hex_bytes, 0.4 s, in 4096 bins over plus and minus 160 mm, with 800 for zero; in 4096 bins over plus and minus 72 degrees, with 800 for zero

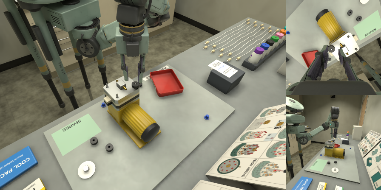R -24 358 414, 0 100 -1, -100 0 -7, 30. Base. Camera 574, 1 74 67, 100 -2 0

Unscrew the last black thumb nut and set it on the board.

7C97C68457FA80286DBEF800800800
